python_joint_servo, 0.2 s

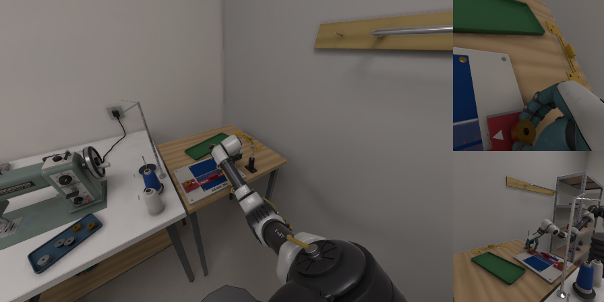R joints 32 24 81 -3 -86 39, 552 -472 26, 0 -1 -100, 67 -74 0, 24, tips 16 27 124, 24 66 125, 6 65 125, -10 40 59, -21 39 54. Torso joints 443. Base. Head -38 35. Camera 63 -59 566, 65 -50 -58, -61 -79 0
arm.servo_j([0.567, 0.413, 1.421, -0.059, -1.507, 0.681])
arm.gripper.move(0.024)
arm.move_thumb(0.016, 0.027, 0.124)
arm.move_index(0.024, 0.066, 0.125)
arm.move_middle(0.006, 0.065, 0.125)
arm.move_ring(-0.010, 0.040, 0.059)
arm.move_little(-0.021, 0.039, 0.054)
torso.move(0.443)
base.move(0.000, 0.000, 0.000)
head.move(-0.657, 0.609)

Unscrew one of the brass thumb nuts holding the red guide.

arm.servo_j([0.515, 0.501, 1.491, 0.178, -1.435, 0.457])
arm.gripper.move(0.009)
arm.move_thumb(0.017, 0.052, 0.115)
arm.move_index(0.022, 0.051, 0.121)
arm.move_middle(0.005, 0.052, 0.119)
arm.move_ring(-0.010, 0.040, 0.058)
arm.move_little(-0.021, 0.040, 0.052)
